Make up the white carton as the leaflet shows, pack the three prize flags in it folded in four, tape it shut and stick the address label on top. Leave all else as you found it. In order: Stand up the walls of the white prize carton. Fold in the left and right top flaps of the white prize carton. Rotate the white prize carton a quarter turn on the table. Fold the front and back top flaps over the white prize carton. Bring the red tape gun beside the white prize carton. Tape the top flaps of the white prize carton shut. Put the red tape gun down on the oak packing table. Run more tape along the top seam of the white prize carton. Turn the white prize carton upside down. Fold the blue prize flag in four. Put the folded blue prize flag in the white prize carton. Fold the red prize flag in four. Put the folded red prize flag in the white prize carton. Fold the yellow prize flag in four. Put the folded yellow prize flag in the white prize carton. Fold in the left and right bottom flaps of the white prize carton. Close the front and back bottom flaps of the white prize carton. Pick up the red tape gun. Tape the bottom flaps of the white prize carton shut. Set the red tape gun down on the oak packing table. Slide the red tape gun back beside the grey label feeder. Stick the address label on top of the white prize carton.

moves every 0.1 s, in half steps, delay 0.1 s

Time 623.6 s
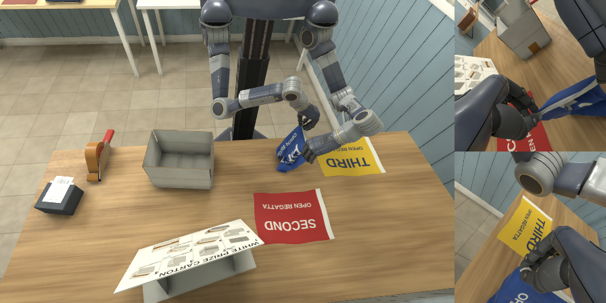C557 R587682407500600500600500507000t514537625i521551626m503553626r488547622l472549609e499674416 L587683367500600500600500507000t516455622i521442625m504446624r487448621l472446610e630668430

R496436501 L497438502e510462477
R496436501 L496438501e523450480
R494438502 L497440500e529442483
R494438502 L498440501e523444485
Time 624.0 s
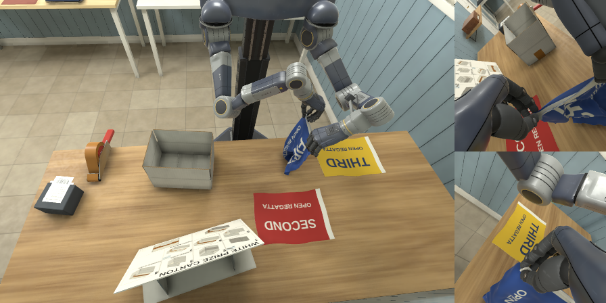C557 R586668406500600500600500507000t514537625i521551626m503553626r488547622l472549609e503666411 L586669366500600500600500507000t516455622i521442625m504446624r487448621l472446610e633659425

R497436502 L497440502e513450485
R496438501 L496442501e512448486
R494462502 L497464502e512462493
Le502488496
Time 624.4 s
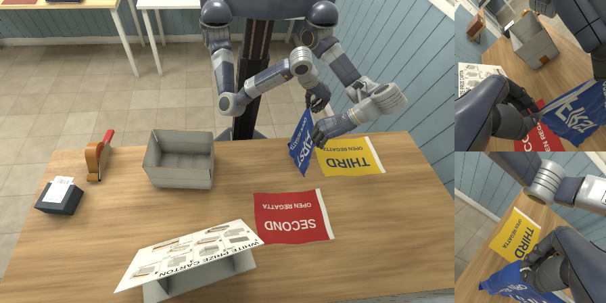C557 R586654406500600500600500507000t514537625i521551626m503553626r488547622l472549609e507657407 L586656366500600500600500507000t516455622i521442625m504446624r487448621l472446610e638648422

L498498501
hold
hold
hold
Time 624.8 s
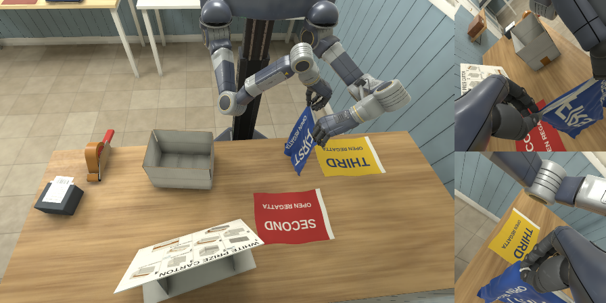C557 R586653406500600501600500507000t514537625i521551626m503553626r488547622l472549609e507656406 L586655366500600500600500507000t516455622i521442625m504446624r487448621l472446610e638646422

R498498504
L495500504
hold
hold
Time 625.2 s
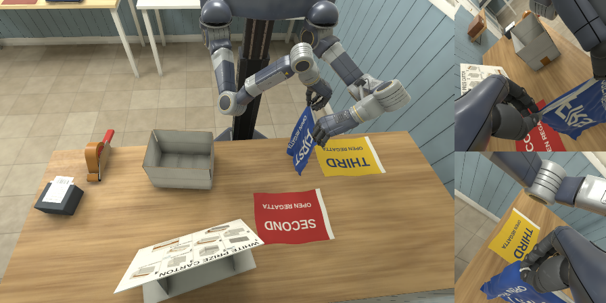C557 R586653406500600501600500507000t514537625i521551626m503553626r488547622l472549609e507656406 L586655366500600500600500507000t516455622i521442625m504446624r487448621l472446610e638646422

L498498501
hold
hold
hold
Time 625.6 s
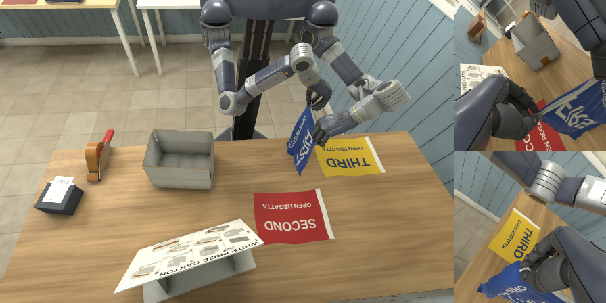C557 R586653406500600501600500507000t514537625i521551626m503553626r488547622l472549609e507656406 L586655366500600500600500507000t516455622i521442625m504446624r487448621l472446610e638646422

hold
hold
hold
hold
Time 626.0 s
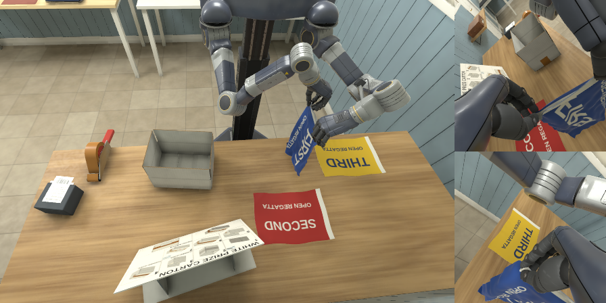C557 R586653406500600501600500507000t514537625i521551626m503553626r488547622l472549609e507656406 L586655366500600500600500507000t516455622i521442625m504446624r487448621l472446610e638646422

hold
hold
hold
hold
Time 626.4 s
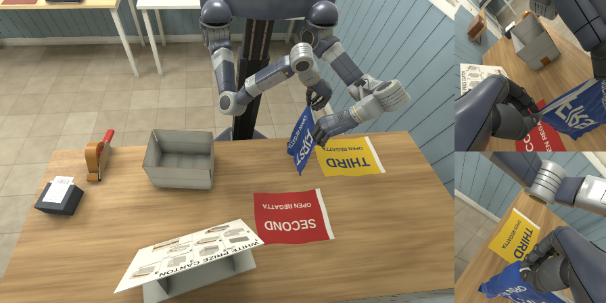C557 R586653406500600501600500507000t514537625i521551626m503553626r488547622l472549609e507656406 L586655366500600500600500507000t516455622i521442625m504446624r487448621l472446610e638646422

hold
hold
hold
hold
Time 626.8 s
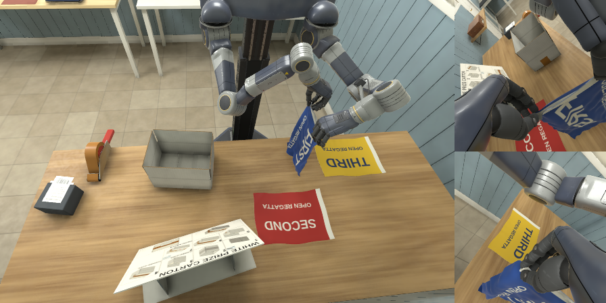C557 R586653406500600501600500507000t514537625i521551626m503553626r488547622l472549609e507656406 L586655366500600500600500507000t516455622i521442625m504446624r487448621l472446610e638646422

hold
hold
R514516505 L516512505
R525534506 L532526506
